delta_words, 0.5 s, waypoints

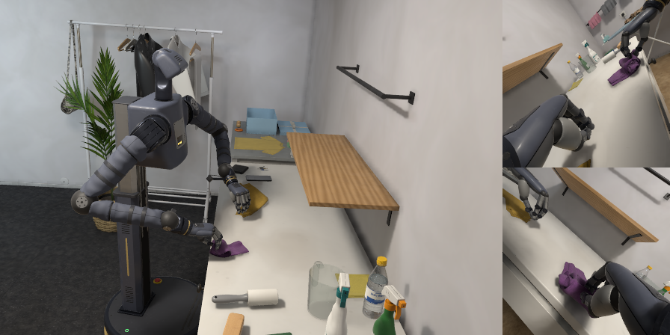R -98 894 1484, 40 91 12, 87 -42 27, 0, tips 16 47 120, 16 63 125, 4 61 125, -13 56 122, -28 58 109. L 0 884 1782, 21 92 -33, -50 40 77, 0, tips 11 -42 122, 21 -48 125, 3 -51 126, -13 -51 122, -27 -53 109. Base. Camera 1042, 2 35 94, 100 -6 0

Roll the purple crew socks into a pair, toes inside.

R right 4 up 18 near 2 tipnear 6 ccw 4 tipleft 16 close 1t504527483i504475490m500491496r500499500l500500500 L right 1 down 1 near 1 tipaway 0t500499500i500501500m500502499r500500500l500500500 B500500500
